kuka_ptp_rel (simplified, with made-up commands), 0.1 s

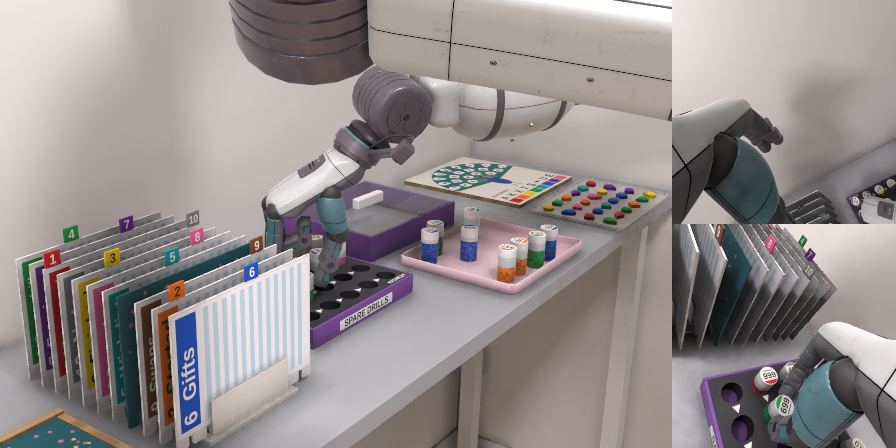R joints 103 34 -86 90 66 -49 19, 828 -14 860, 0 0 -100, 75 66 0, 11, tips 21 35 153, 23 78 155, 9 56 79. L joints 122 24 -55 85 58 -105 47, 831 66 1325, 0 0 -100, -100 0 0, 119, tips 22 14 152, 30 -130 154, 6 -130 154. Torso joints 430. Camera 145 890 1325, 54 -78 -33, -82 -57 0

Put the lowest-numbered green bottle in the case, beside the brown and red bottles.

R: GRIP(11.6)
R: SET_thumb({thumb_x -0.2, thumb_y -0.9, thumb_z 0.1})
R: SET_index({index_x -0.2, index_y 2.0, index_z 1.1})
